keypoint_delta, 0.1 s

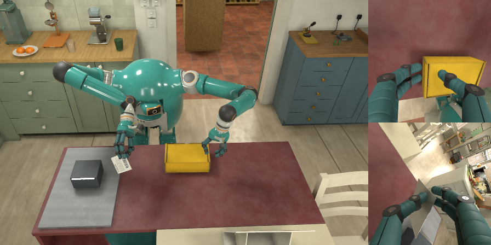R -243 881 832, -1 52 -86, -43 -77 -46, 6, tips 0 -12 145, 12 11 146, -12 11 146. L 133 968 936, -20 98 0, -98 -20 -2, 29, tips 0 24 145, 12 -22 147, -12 -22 146. Base. Camera 1113, 0 64 76, 100 0 0

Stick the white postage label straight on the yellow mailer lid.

R514499505531500504536500500t500500500i500500500m500500500 L500500500496499500504501500t500500500i500500500m500500500 B500500500
